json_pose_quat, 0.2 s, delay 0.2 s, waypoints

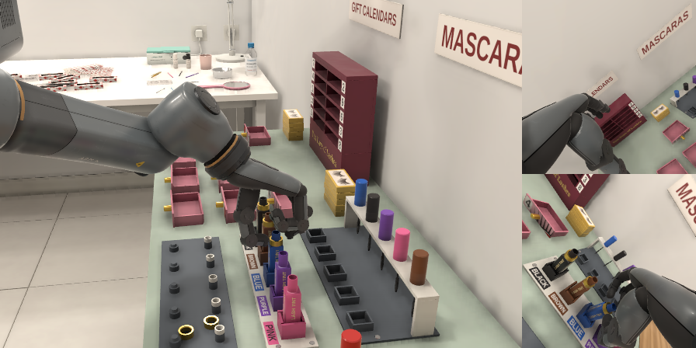R 546 -281 65, 10 -23 -97, 97 22 5, 15, tips 17 24 107, 26 68 109, 6 44 74, -13 40 66. L 543 113 392, 0 0 -100, -100 0 0, 96, tips 17 13 122, 29 -106 123, 6 -107 125, -18 -107 121. Base. Camera 442 -925 448, 11 91 -39, 99 -12 0
{"right": {"position": [0.546, -0.281, 0.065], "rotation": [0.110, 0.622, 0.773, -0.058], "gripper": 0.015, "thumb": [0.017, 0.024, 0.107], "index": [0.026, 0.068, 0.109], "middle": [0.006, 0.044, 0.074], "ring": [-0.013, 0.040, 0.066]}, "left": {"position": [0.543, 0.113, 0.392], "rotation": [0.000, 0.707, -0.707, 0.000], "gripper": 0.096, "thumb": [0.017, 0.013, 0.122], "index": [0.029, -0.106, 0.123], "middle": [0.006, -0.107, 0.125], "ring": [-0.018, -0.107, 0.121]}, "base": [0.000, 0.000, 0.000]}

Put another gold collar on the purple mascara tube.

{"right": {"position": [0.535, -0.290, 0.115], "rotation": [0.093, 0.663, 0.741, -0.056], "gripper": 0.016, "ring": [-0.013, 0.040, 0.067]}, "left": {"position": [0.543, 0.113, 0.393]}}
